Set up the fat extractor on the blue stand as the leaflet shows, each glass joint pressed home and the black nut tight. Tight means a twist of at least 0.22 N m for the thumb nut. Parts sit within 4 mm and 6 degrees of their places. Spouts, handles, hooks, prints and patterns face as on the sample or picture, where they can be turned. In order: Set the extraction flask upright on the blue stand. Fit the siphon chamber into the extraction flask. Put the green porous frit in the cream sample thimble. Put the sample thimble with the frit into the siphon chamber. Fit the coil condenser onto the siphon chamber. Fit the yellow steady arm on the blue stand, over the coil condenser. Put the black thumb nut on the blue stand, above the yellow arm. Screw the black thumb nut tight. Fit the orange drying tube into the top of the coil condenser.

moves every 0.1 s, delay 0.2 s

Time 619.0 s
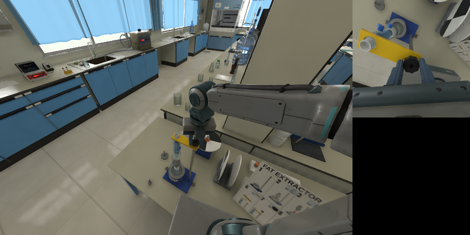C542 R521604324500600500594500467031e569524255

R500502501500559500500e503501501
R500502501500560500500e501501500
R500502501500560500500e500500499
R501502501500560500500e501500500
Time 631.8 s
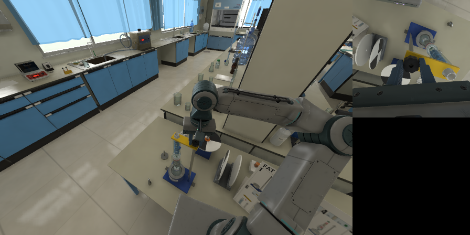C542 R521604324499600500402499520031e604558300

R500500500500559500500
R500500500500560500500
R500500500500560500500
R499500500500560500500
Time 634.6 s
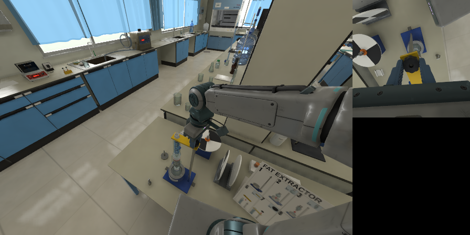C542 R521604325499600500431500427031e564523252

hold
hold
R500500500500500500500
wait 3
R500501500500484500510
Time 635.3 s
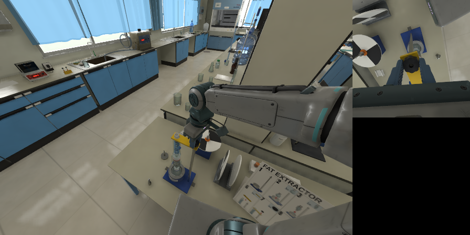C542 R521604324499600500431499428031e564523252

R501501500500468500508
R501501500500455500500
R500500500500447500500e512503507
R500500500500442500500
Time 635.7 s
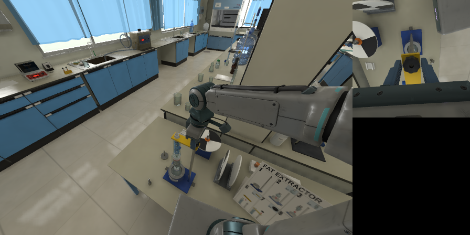C542 R521605324500600500475500403039e567523253

R500499500500442500500
R501500500500442500500e521507514
R500500500500442500500
R499500500500442500500
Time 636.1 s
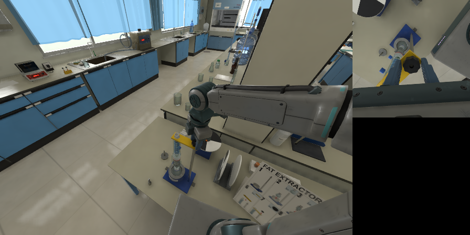C542 R521604324499600500558500418039e575526258

R500499500500442500500
R501499500500442500500
R501500500500442500500
R500500500500442499500
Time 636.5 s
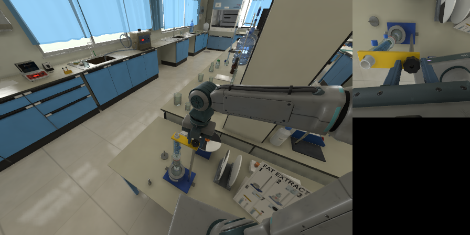C542 R521604324499600500598501480039e588532269

R500500500500442499500
R500500499500443500500e524532539
R500500500500443500500
R500500500500442500500
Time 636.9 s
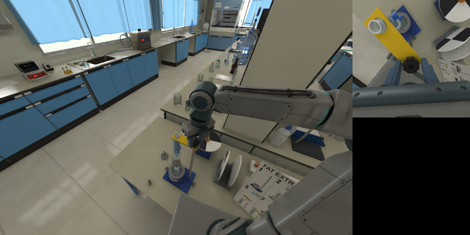C542 R521605324499600500572501570039e599544285

R499499500500442500500e511536539
R500499500500442500500
R501500500500442499500e503525526
R500500499500442499500e500511511
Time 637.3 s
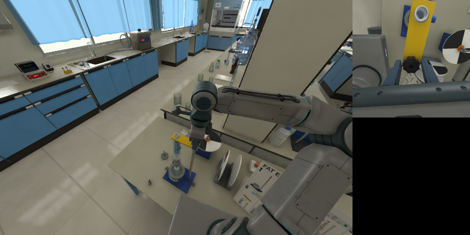C542 R521604325499600500504500600039e605560301

R499500499500445500500e499500500
R500500500500459500500e500500500
R501500500501475500487
R500500500500489500500
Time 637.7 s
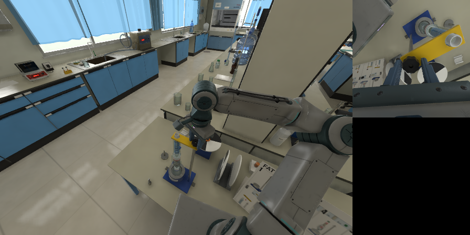C542 R521604325499600500431500572036e605562304

R500500500500497500500
hold
R500500500500502500494
R500500500500512500500
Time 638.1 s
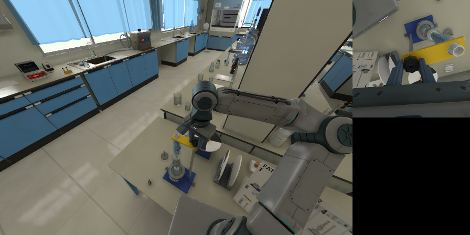C542 R521604324499600500426500568031e605564305

R500500500500525500500
R500501500500539500500
R500501500500549500500e494470470
R500501500500553500500
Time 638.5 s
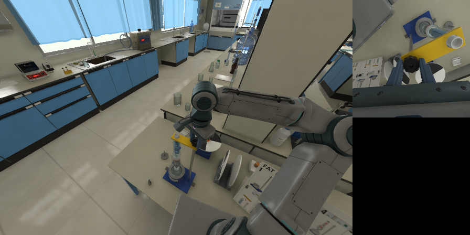C542 R521604324499600500454500589031e604557299

R500501500500553500500
R500501500500553500500
R500501501500554500500
R500501501500554500500
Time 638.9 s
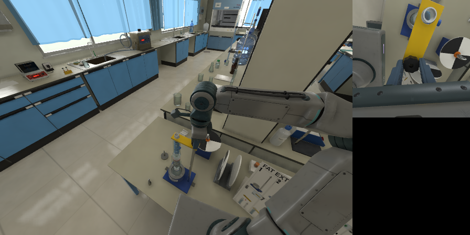C542 R521604324499600500540500592031e599544284

R500501501500554500500
R500501501500553500500
R500501501500552500500
R500502501500547500500
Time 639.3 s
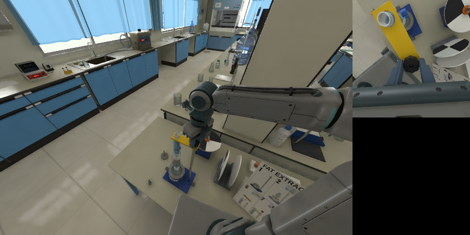C542 R521604324499600500590501544031e588532269

R500502501500540500500
R500502501500531500500
R500502501500525500500
R500502501500522500500
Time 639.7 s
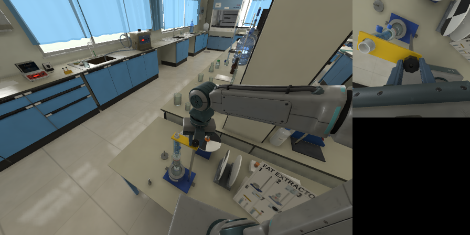C542 R521604324499600500598501481031e578527261

R500502501500521500500
R500502501500521500500
R500502501500521500500
R500502501500520500500
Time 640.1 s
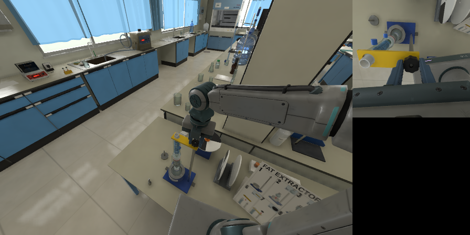C542 R521604324499600500589501454031e574525258

R500502501500520500500
R500502501500521500500
R500502501500521500500
R500500501500497500500
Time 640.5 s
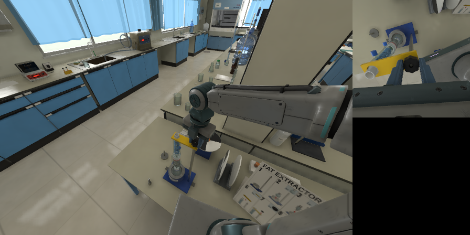C542 R521604324499600500571500429031e571524256

hold
hold
hold
hold
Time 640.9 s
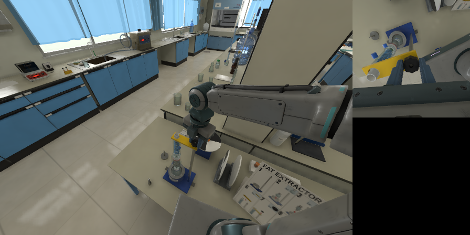C542 R521604324499600500571500430031e572525256

R500500501500502500490
R500500501500505500500
hold
hold
hold
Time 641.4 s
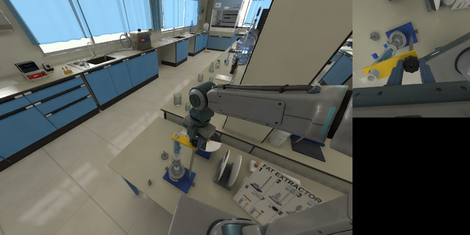C542 R521604324499600500568500427030e571524256

hold
R500500501500506500500
R500500501500510500500
R500500501500508500500
hold
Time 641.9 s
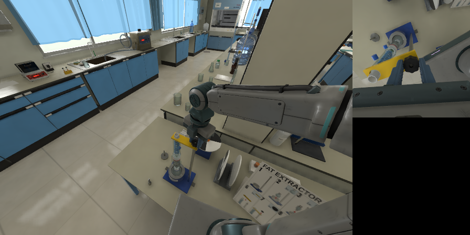C542 R521604324499600500564500423030e571524256

hold
R500500501500500500500
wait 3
R500500501500500500515
hold
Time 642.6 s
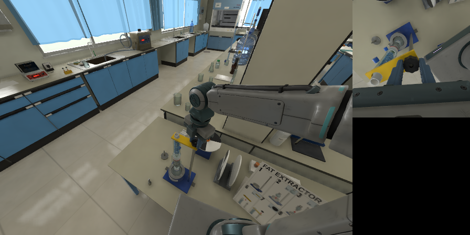C542 R521604324499600499561500421030e571524256

hold
hold
hold
hold
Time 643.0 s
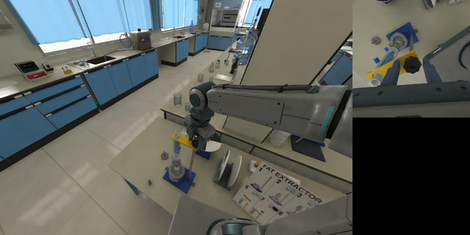C542 R521604325499600499561500420045e570524255

R500492499
R501484500500501500500
R505483503
R511488507500500500508
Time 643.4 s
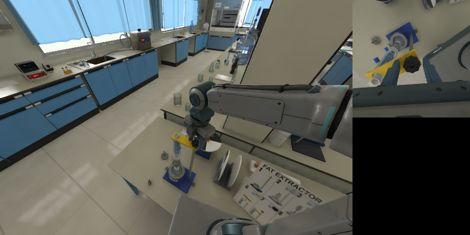C542 R521602324499600499561500420045e572524255

R524494514
R537499520
R549505523
R556511524e506502502
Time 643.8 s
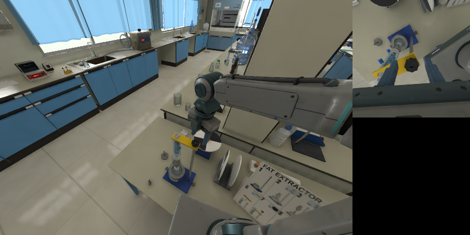C542 R528598329499600499560500420053e575525255

R558517522
R558521520
R557526518
R557529516501500499500e525510512
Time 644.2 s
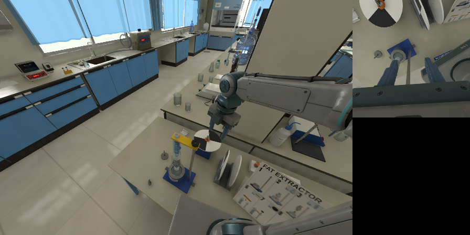C542 R555605340498600499560500420053e578526257

R555532513e532514512
R554535510e534517512
R552538508e533519512
R551540508501502499500e533521511
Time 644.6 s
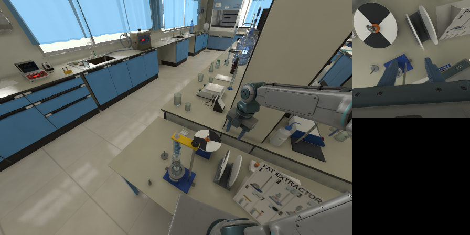C542 R578619345499600499560500420053e590532263

R550541506501503499500
R549543504500505500500
R547544502500506500500
R546546501501506499500e529526509
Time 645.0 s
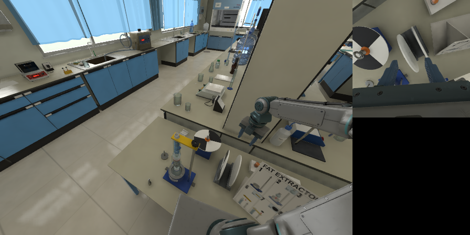C542 R600637348499600499557500418053e604542268

R545547500501506499500e529528508
R544548499501507499500e527530508
R542549498501507499500e525531508
R540549497501506499500e523532508
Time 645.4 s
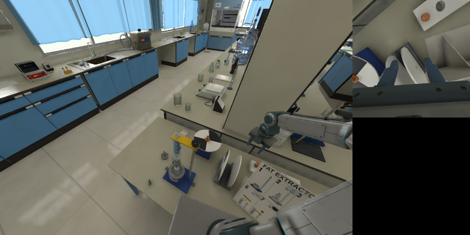C542 R617655348499600500550500413053e616554272

R536547496500505499500e521531507
R530542495500505499500
R521531497
R513520498501502500500
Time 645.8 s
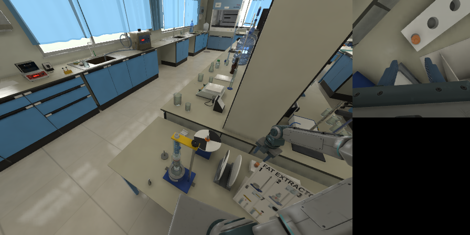C542 R633675346500600500542500409053e625567275

R505510499
hold
hold
hold
